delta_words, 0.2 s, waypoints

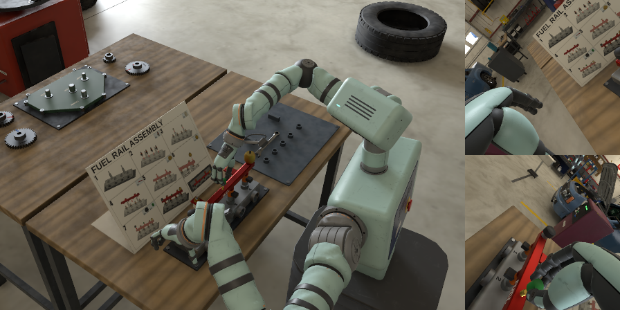R 2 995 1028, 2 100 0, -70 1 -72, 8, tips 13 29 104, 20 49 105, 5 49 105. L -103 897 684, 0 100 0, 87 0 -49, 81, tips 13 10 103, 18 -89 104, 3 -89 105. Base. Camera 1170, 2 66 75, 100 -3 0

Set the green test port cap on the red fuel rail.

R left 1 down 7 tipaway 0 close 8t501509497i499495498m500497499 L right 0 B500500500
